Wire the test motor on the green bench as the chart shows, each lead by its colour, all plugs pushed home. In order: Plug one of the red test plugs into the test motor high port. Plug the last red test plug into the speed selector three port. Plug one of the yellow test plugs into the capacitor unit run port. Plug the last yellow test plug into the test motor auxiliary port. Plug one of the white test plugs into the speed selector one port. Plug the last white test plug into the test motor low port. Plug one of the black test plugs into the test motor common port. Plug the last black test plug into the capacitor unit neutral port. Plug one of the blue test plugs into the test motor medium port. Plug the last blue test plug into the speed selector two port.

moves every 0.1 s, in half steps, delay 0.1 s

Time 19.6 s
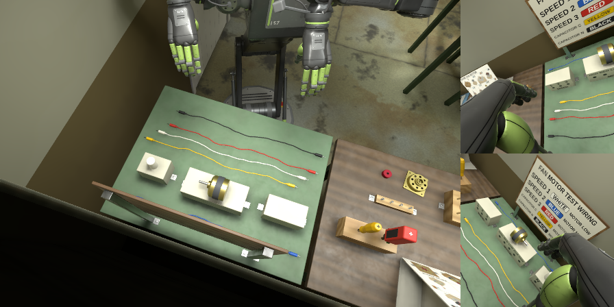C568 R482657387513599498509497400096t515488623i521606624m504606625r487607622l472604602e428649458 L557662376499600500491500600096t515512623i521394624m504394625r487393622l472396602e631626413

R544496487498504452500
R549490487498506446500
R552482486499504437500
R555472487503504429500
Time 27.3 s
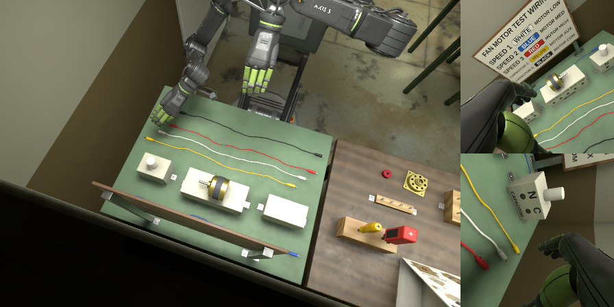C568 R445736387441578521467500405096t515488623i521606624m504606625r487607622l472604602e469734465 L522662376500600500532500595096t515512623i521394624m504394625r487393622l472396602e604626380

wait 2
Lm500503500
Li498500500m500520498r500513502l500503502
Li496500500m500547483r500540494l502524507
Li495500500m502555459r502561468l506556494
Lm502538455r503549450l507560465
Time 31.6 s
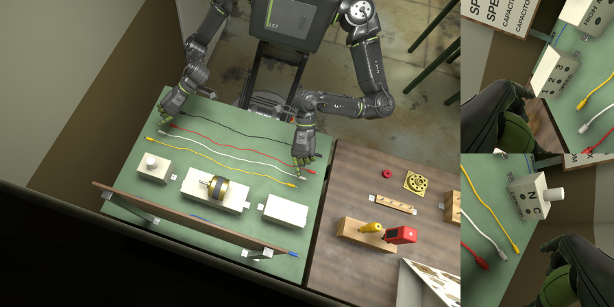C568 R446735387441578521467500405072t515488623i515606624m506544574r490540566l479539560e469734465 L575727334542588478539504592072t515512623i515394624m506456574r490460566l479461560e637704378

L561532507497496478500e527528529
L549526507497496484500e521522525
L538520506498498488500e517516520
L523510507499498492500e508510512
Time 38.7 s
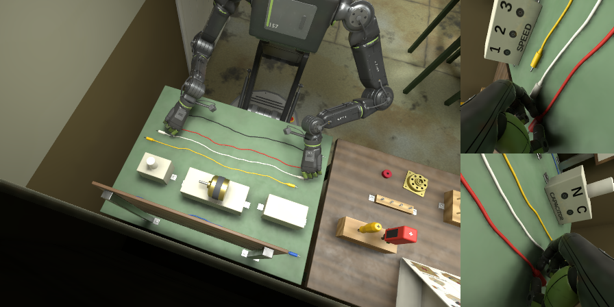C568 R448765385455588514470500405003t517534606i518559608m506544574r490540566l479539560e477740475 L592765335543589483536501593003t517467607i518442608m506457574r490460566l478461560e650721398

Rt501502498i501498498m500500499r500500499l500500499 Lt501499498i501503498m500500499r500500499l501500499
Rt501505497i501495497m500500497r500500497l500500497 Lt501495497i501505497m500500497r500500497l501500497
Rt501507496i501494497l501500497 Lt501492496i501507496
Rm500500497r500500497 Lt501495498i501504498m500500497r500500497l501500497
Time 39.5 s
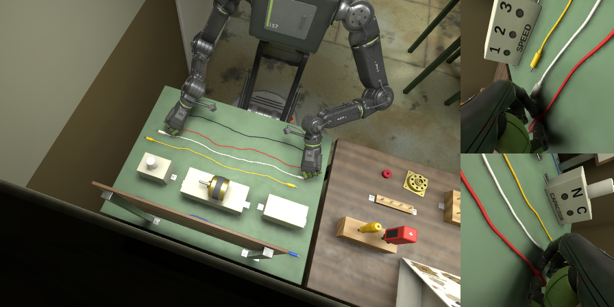C568 R449764385455588514471500404001t518534606i519557607m507544569r490540561l479540555e477740475 L591764335542589482537501593001t518466606i518443608m506457569r490460561l479461555e651720397

R530446482498484501500m500500497r500501498l500500498 L488448496500516500500
R545450470500474500500i500497499m500501498l500501498 L481452494499526498500m500499498r500499499l500499499
R559458462501466502500 L474458492497532499500
R565470460501462502500r499501499 L473468490497536499500
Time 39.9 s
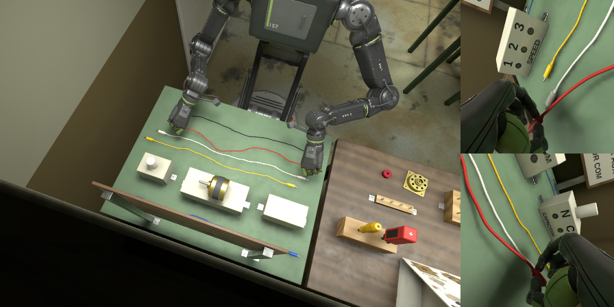C568 R457753379453588506487500401002t518534606i519557608m507544565r490541559l479541553e475738469 L588753334540588475551501586001t517466606i519443608m506456566r490459559l479459553e653715394

R566476459499462503500 L473474488500538500500
R566478459498462501500r500501499 L472478490500538500500i500504498r500499499
R566478459500462500500r500501500 L473478490498536501500t501495498i501505497m500500499l500499499
R565478460500462500500 L472478492497536499500r499499498
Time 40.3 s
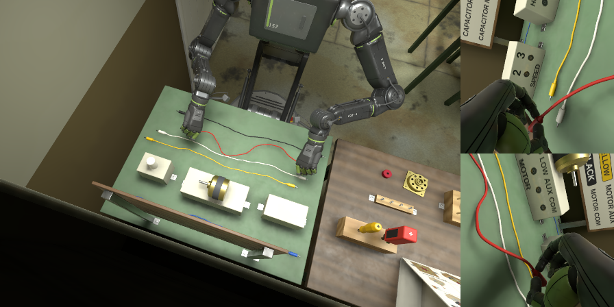C568 R471748369451587492515500401002t517534606i518557608m507545565r490542558l478541552e474737463 L581748331532588465573501569002t517466606i519443608m506456565r490458558l478459553e655710392

R565478460498462501500 L472478490497538499500t501494497i501506496m500500498l500499499
R565482460498462501500t500504498i501496498 L472482490500538500500t501493497i501507496r500499498l500500499
R565486460498462501500m500500499r500501499 L473486490500536500500t501492496i501508496r500499499
R565492460498462501500t501505498i501495497r500501498l500501499 L472490492498536501500
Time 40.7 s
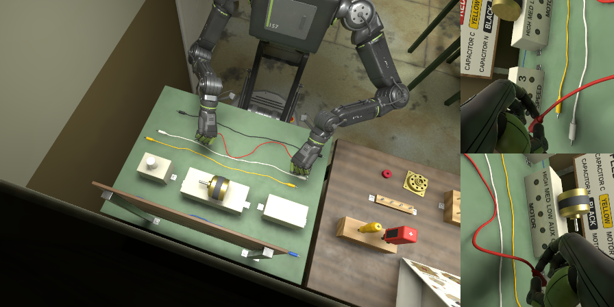C568 R485744360454586479542500409002t517534606i519557608m507545565r490542558l478541552e475734455 L575745328522587456589501546001t518466606i519443608m506455563r490457556l478458552e655706389

R563496462498462501500t501506497i501494496m500500498 L472496492498538501500
R565502462498464501500t501507497i501493496 L472502490498538501500
R565506460498464501500 L473508490498536501500
R565510460498462501500 L472510490498536501500
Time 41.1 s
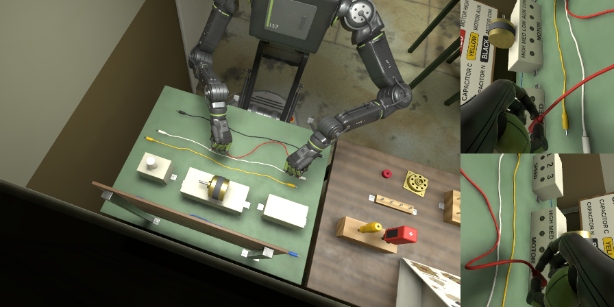C568 R499745350460586467565501424002t517534606i518557608m507545563r490543556l478542551e477731447 L568745325509586450598501520001t518466606i518443608m506456563r490457556l478458551e654704387

R563510462497462499500 L472510492498538501500
R563512462497462499500 L472510492498538501500
R563510462497462499500 L472510492498538501500
R565510460498462501500 L472510490498538501500e472492480
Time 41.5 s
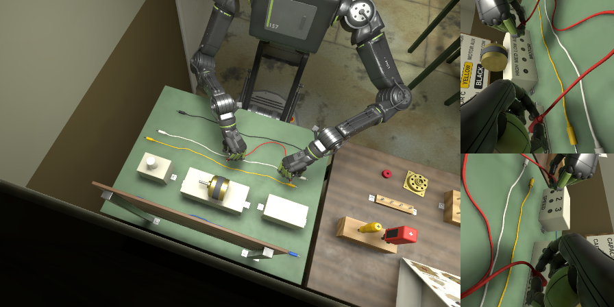C568 R512747342470585457582501443002t517534606i518557608m507545563r490543556l478542551e479729441 L563747323497586449600501496001t518466606i518443608m506456563r490457556l478458551e652702385

R558512460498464501500e511466450 L472512486498534501500
R544518456497472499500e511466452 L474520479498528501500
R522524457497480499500e519474462 L477524474498520501500t500493497i501507496m500499499
R506522466 L481520475498510501500t500496498i501505497l500500499
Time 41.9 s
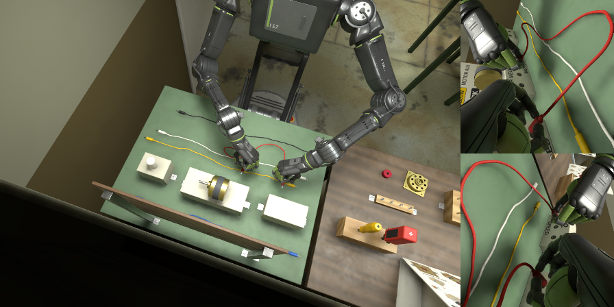C568 R524751332480585450594501465002t517534606i518557608m507545563r490543556l478542551e482723431 L557751320484585450596501472001t518466606i518443608m506456563r490457556l478458551e645702381

R494516477 L489516478t500497499i501504498m500500501l501500500
R493512485t501506497 L493512485r500500501l501500501
R493506492t501504499i501496498 L495506491m500501502
R497502499t500503499i500497498m500500501
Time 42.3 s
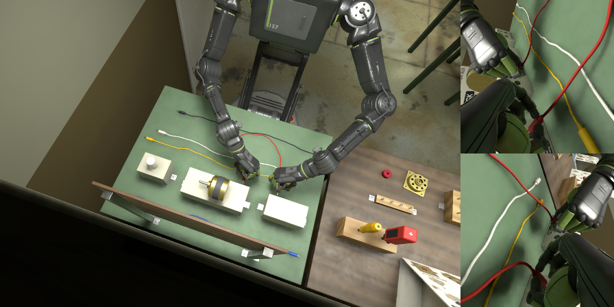C568 R525755326483584449595501470002t517534606i518557608m507545563r490543556l478542551e485720426 L554755314482585450595502468002t517466606i519443608m506455563r490457556l478458551e639704379

Rr500500501
Rm500500502l501499501
R499498503r500499501
L500500500499500498500
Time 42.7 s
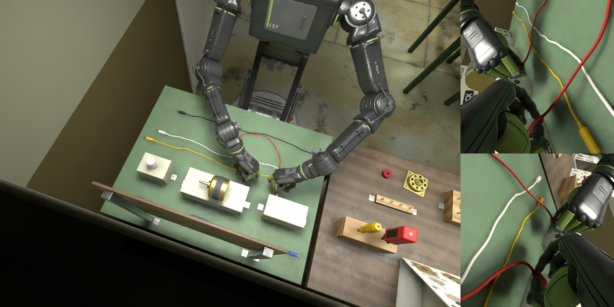C568 R525756325483584449595501470002t517534606i518557608m507545564r490543557l479541552e486720426 L554756314482585450595502468001t517466606i519443608m506456564r490457557l478458552e638705379

R496502499502496499500 L497502497503502497500
R494504496504496499500 L494502496503504497500
R495504491 L491502492
R498502488 L491502492
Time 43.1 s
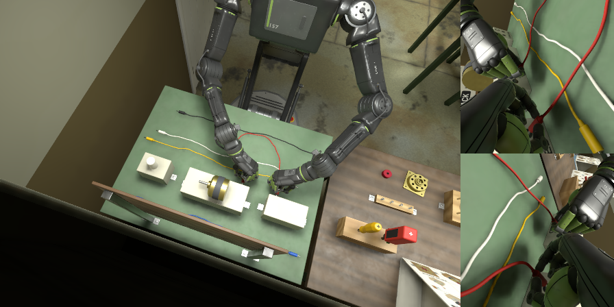C568 R524757324484585450596501471002t517534606i518557607m507545565r490542558l479541552e486719425 L553757312483586452594500467001t517466606i519443608m506456564r490457557l478458552e636705378

R499500490501500502500 L492500494
R499498496 L495498497
L497496499500500500500
R498498501 Lt500496498
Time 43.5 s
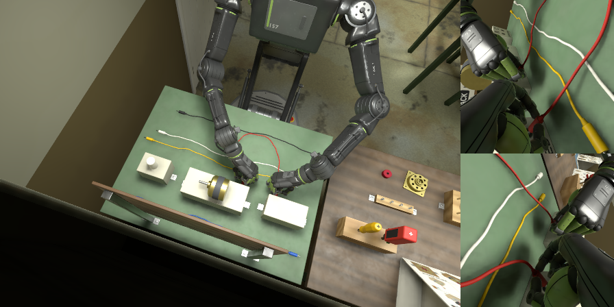C568 R524757322484585451596502471002t517534606i518557607m507545565r490542558l479541552e488717423 L552757311483586452594500467001t518466607i519443608m506456564r490457557l478458552e633705378

Lt501495498i501505497
Ri501496498 Lt500494497i501506496m500499499r500500499l500500499
Rt500504498m500500499r500501499 Lt500493497
R498496501498498501500t501508496i502492496m500499500 L500498500t501488494i502510494
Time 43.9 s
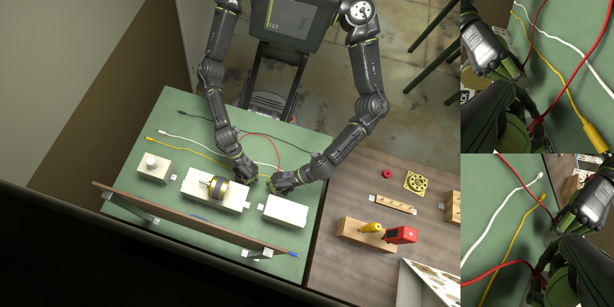C568 R524757322484585451596502471002t518534606i519557607m507545565r490542557l479541552e488717423 L552757311483586452594500466002t518466606i519443608m506455564r490457557l478458551e633705377

R496496499496496501500t502514492i503487492r499500500 L499498498496504501500t502481489i504517489m500500501r500500501l501500501
R496496499494494500500t502521487i504481487m500501500 L499496498492506503500t502478486i504520485m500501500
R496496499488494502500t502522486i504481486m500501499r500500499l500501500 L499496496489506504500t502478486r500500499l501500500
R495494497484496503500t502523486i505480486l500501499 L498494494485504505500t502477485i505521485m500500499l500500499
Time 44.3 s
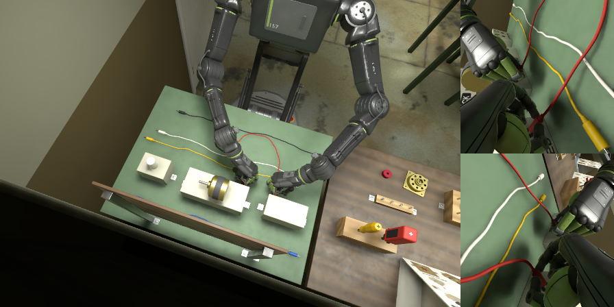C568 R524757322485583446597501475002t518534606i519557607m507545564r490542557l479541552e487718424 L552757311480583449593500463001t519466607i519443608m506456564r490457557l479458552e633706378

R494492496485496505500m500500499 L497490492485504505500
R496490495487496504500 L499488492487504506500
hold
hold
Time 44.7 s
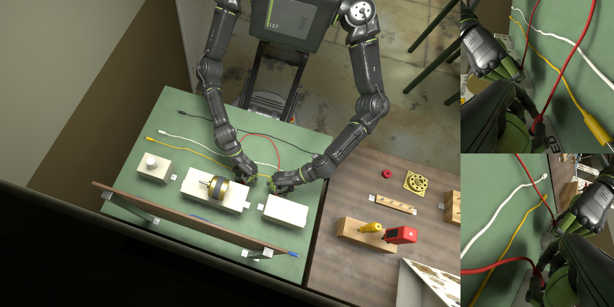C568 R524756321485578439597502478001t519535607i518557608m507545563r490543556l478542551e486719426 L551756310475579443592501460001t520465607i519444608m506455563r490457556l478458551e635707379

R496492499
hold
R495494497497498499500 L500492494
R493494492497496499500 L499492490
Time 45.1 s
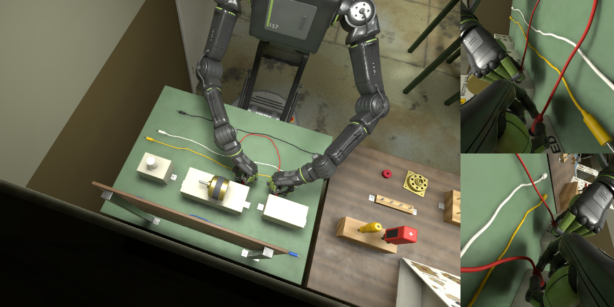C568 R524756321485578439598502479001t520535607i518557608m507545563r490543556l478542551e486719425 L551756310475579443592501460001t520465607i519443608m506455563r490457556l478459551e635707379

R489492487498494501500 L497492486498500501500
R488492483498492501500 L498492482
R487494481500490500500 L498492480498502501500
R487496479500490500500 L497494478
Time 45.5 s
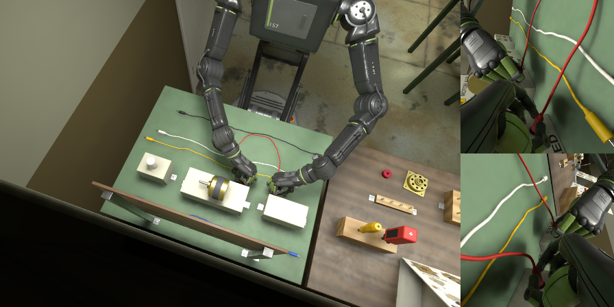C568 R523756320489578438599502484000t522536606i518557608m507545563r490543556l478542551e487718424 L551756309474579444591501460001t521465607i519443608m506455563r490457556l478459551e633707379

R485494482497494499500t497520486i505479485r500501499 L497494478
R489496487
Lt497478484m500500499
hold
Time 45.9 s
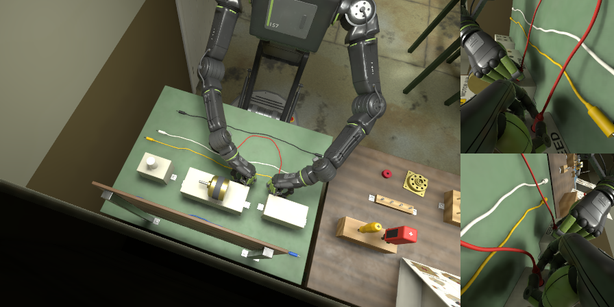C568 R523756318492578438599501489000t523536606i519557607m507545563r490543556l478542551e488715421 L551756307474579444591501459001t522465607i519443608m506455563r490457556l478459551e631707378

hold
R494496496t498512493i503487493 L500496494t498487493i503513493
R498496501t499501500i500498500 L500494500t499499500i500502500
R501492502t500498500i500502500 L499490503t500502500i500498500m500500501
R499486504t500496501i499504500 L499484504t500504500i499496500
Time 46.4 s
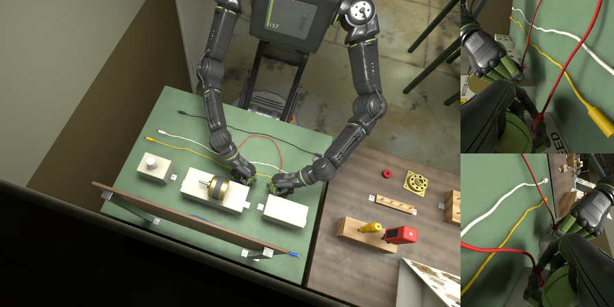C568 R523755318491577437599501488002t523535606i518558608m507545563r490543556l478542551e487716422 L551755307474578443591501459002t522466607i518443608m506455562r490457556l478459551e632707378

R503472514500500500500t499492500i499509500m500499502r500499502l500499501 L503472516t500508501i499490500m500501503r500501502l500501501
R506458530t497492500m500499506r500498503l500498504 L509458527t498507500m500501506r500501504l500501503e534480499
R502446550500506500500t496496500m500498507r500498507l500499503 L514446544499494498500t497504500m500501507l500501503
R490446564502514499500t496499500i500501500m500500506r500500504l501499505 L520446554501486497500t497500499m500500506r500501506l501501505
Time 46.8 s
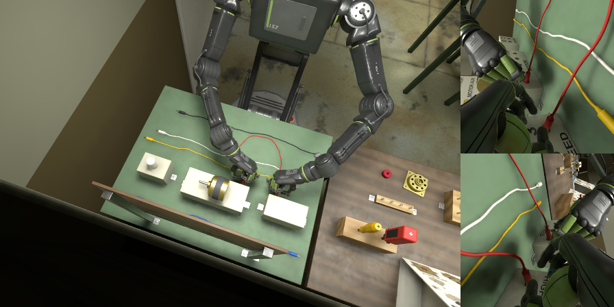C568 R523748323490577438599501486013t520527607i517567608m507543569r490541560l478540554e482718426 L552748312475578443592500461013t520473607i517434608m506457569r490458559l478460554e640703379

R463462559504524499500m500500505r500499503 L516462543504476499500t498499499m500500505
R439482544504532499500r500500502l500500503 L511482520504468499500r500501505l500500503
R424494531504538499500l500500502 L506494506504466499500t499500500m500500502r500500502l500500502
R423496528504538499500m500500501r500500502l500500502 L507496502504464501500r500500502l500500502
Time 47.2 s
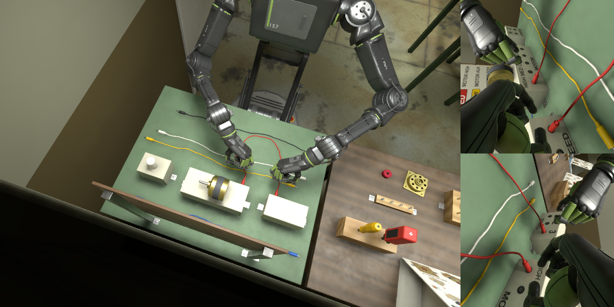C568 R512743334477579443593501464013t518527607i517567608m507543573r490541563l478540558e473722436 L556743317488580441598500480013t518473606i517433608m506457573r490460565l478460558e647700381

R425494529504538499500r500500502 L508496504504464501500
R426494531504536499500 L508494504504464501500
R426494531503536497500r500499501 L508494504504464499500
R425494529503538497500 L509496503504464499500
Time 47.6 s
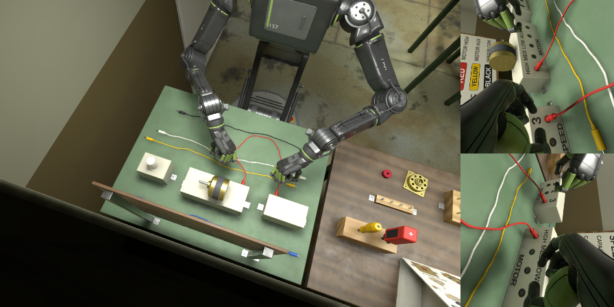C568 R497742339466581452582501443013t518527607i517567608m507543574r490541565l478540559e469723442 L558742317502581442600501503013t518473607i517433608m506457574r490460566l478460559e647701381

R425496529504538499500 L508496504504464501500
R425496529504538499500 L507494502503464501500
R425496529503538497500 L509496501503464501500
R426498531503536497500 L508496504503464501500
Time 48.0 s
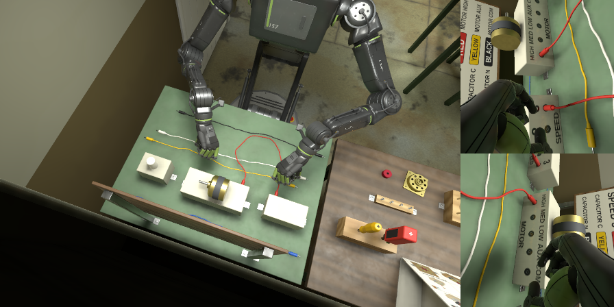C568 R479742346455583467560500420013t518527607i517567608m507543574r490540566l478540559e465725449 L561742318518583448594501533013t518473607i517433608m506457574r490460566l478460559e644706382

R426500531503536497500 L509500503503464501500
R425506529501538497500 L509506503503464501500
R425512529501538497500 L509512503503464501500
R426516531501536497500 L508516504503464501500
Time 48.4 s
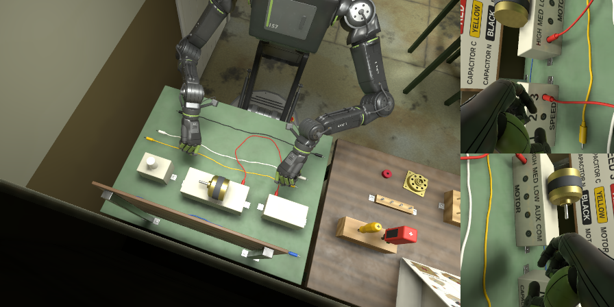C568 R463744353450585481536500407013t518527607i517567608m507543574r490540566l478540559e463726455 L563744318529585456582501557013t518473607i517433608m506457574r490460566l478460559e639710382

R426518531501536497500 L509518503503464501500
R426518531501538497500 L509518503503464501500
R427518528501538497500 L509518503503464503500
R427518528501538497500 L511518503501464504500e472510499
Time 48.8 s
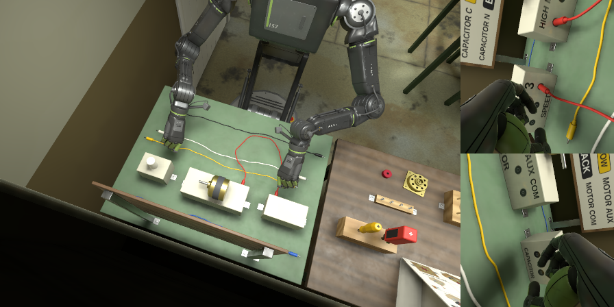C568 R446748360449586496509500400013t518527607i517567608m507543574r490540566l478540559e462727458 L565748319538587468564500577013t518473607i517433608m506457574r490460566l478460559e633714383

R428520530501536496500 L511520503501466502500
R428518530499536496500 L509518503501466502500
R434516528499534498500 L509516503503468503500
R445512525499528498500 L508514504501472504500
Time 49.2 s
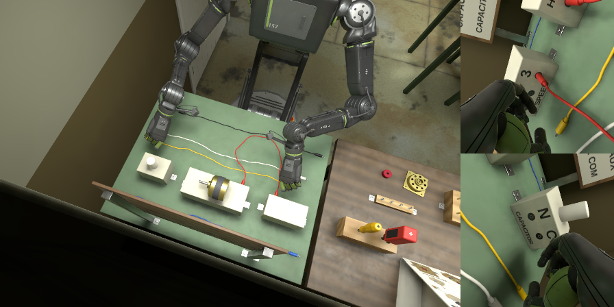C568 R431753366453588509482501402013t518527607i517567608m507543574r490540566l478540559e462727460 L568752320543588479543500590013t518473607i517433608m506457574r490460566l478460559e627716383

R458508518499522498500 L507512502501480502500
R471506514500516500500 L505508503500486500500
R485500507 L504500501500492500500
L503498501
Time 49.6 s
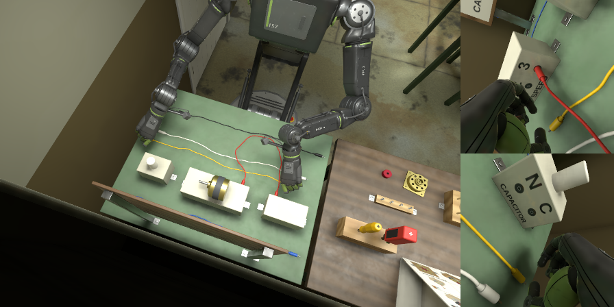C568 R424755369455588514471501404013t518527607i517567608m507543574r490540566l478540559e461727460 L568755320544588485532500595013t518473607i517433608m506457574r490460566l478460559e625717384

hold
hold
R503498501
hold
hold
R504498501
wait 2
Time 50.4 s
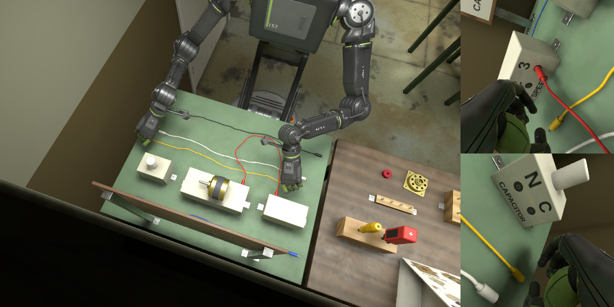C568 R424755369455588514471501404013t518527607i517567608m507543574r490540566l478540559e461727460 L568755320544588485532500595013t518473607i517433608m506457574r490460566l478460559e625717384

hold
R502514499500502500500 L503516503
R503532495500504500500 L503536503501502502500
R504544492 L503546503501504502500
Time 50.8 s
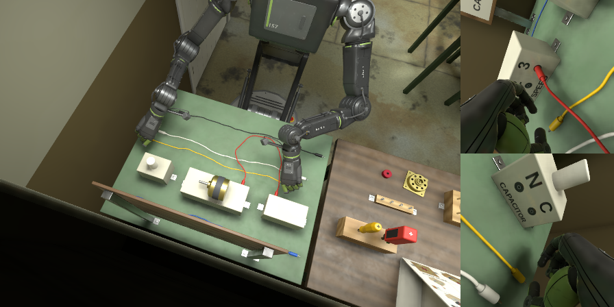C568 R424757369455588515470501405013t518527607i517567608m507543574r490540566l478540559e463728459 L569757320544588485532500595013t518473607i517433608m506457574r490460566l478460559e625718385

R502540493 L503542501
R501528496 L503530501
R501516497 L501516502
R502506499
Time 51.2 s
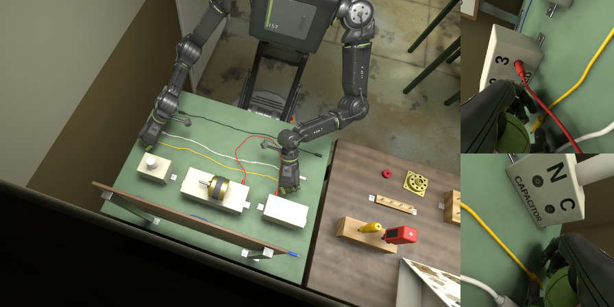C568 R424765367455588515469501405013t518527607i517567608m507543574r490540566l478540559e465729458 L569765320543589484534500594013t518473607i517433608m506457574r490460566l478460559e625721387

L501502504500502500500
hold
hold
R501500504t500504500i500497501 Lt500496500i500504500
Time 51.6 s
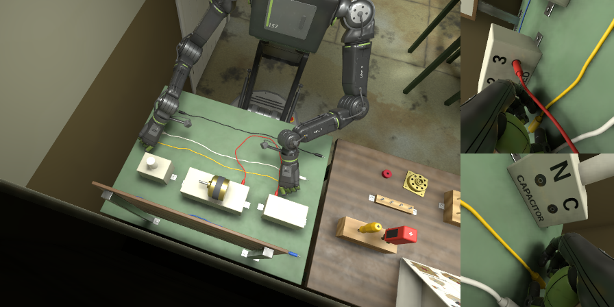C568 R424765367455588515469500405013t517527606i517566607m507543574r490540566l478540559e465729458 L569765320543589484534501594013t517473607i517433608m506457574r490460566l478460559e625721387

R502498506t500505500i500496500 L501500502t500495500i500505500
R503500509500502500500i500495500
R503500509i501495500 Li500505500
Rt500502500i500495500 L503500503t500499500i501505500
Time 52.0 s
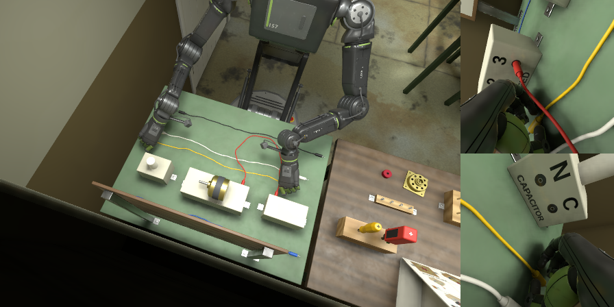C568 R424765367455588515469500405006t517532606i518562607m507543574r490540566l478540559e465729459 L569765320543589484535501594006t517468607i518437608m506457574r490460566l478460559e625721387

Ri500495500 Lt500499500
Rt500502500i500495500 Lt500498500i500505501
Rt500503500i500498501 Lt500497500
Rt500501499i500499499 Lt500499500i500500501
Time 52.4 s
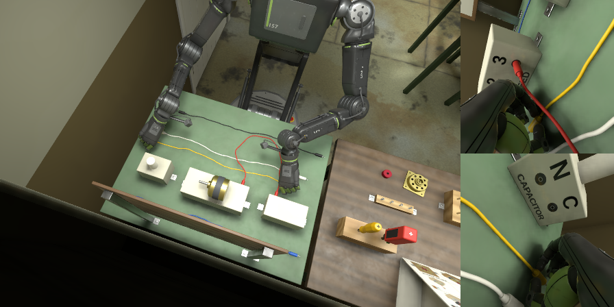C568 R425765368455588515469500405002t517533607i518558608m507543574r490540566l478540559e465729459 L569765320543589484535501594002t517467607i518442608m506457574r490460566l478460559e625721387

Rt501504497i501496497m500500497r500500498l501500498 Lt500498498i500502498r500500499
Rt501506496i501493496r500500497 Lt501495497i501505497m500500497r500500497l501500498
Ri501494497m500500497r500500497l501500497 Lt501493496i501507496
R503498503t500507497i501493497m500500497r500500497 L503498503t501494497m500500497r500500497l501500497
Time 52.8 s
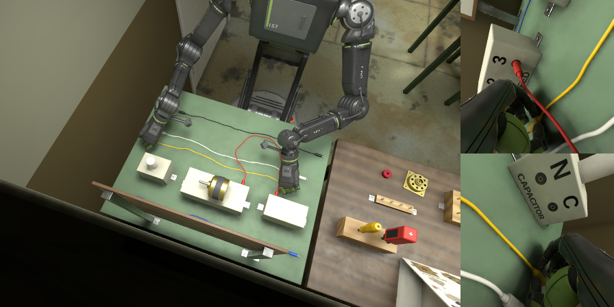C568 R424765368455588515468500405001t518534606i519558607m507543572r490540564l479540558e465729459 L569765320543589484535500594001t517466606i518442607m506457573r490459565l479460559e625721387

R506490511m500500497r500500497l500500498 L504490511t501493497i501508497m500500497r500500497
R508478518i501492497m500500497r500500497l500500498 L506478519t500494497i501506497m500500497l500500498
R513462527t501506497i501493497m500500497r500500497l500500498 L508462529t500496498i501504498m500500497r500500497l500500498
R517450539500498500500t501503499i501496498m500500497l500501498 L511452540t500497499m500500497l500500498
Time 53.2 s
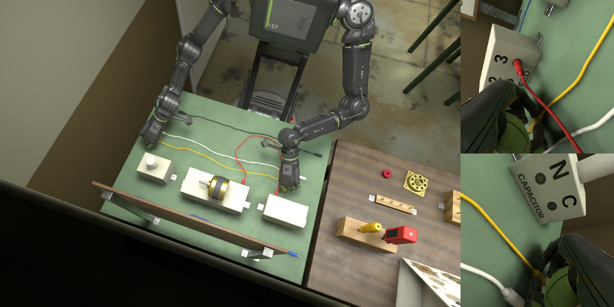C568 R425763370455588515469500405001t517534606i518557608m507543568r490540560l479540555e464729461 L569763322543589484535500594001t518466606i518443608m506456569r490460561l479460556e626721387

R519440551500496500500m500500497r500501498l500501498 L513442553500504500500m500500497r500499498l500499498e531490498
R523434558500492500500t500504498m500501498 L511434559500508500500t501496498r500499498l500499498e533486498
R526426565500488500500t500505498i501495497m500501498l500501498 L512428568500512500500t501495498i501505498m500499498e534486499
R525422570502484499500i501494497r499501499 L511426572502516499500t501494497i501506497m500499498r499499498l500499498e532486500
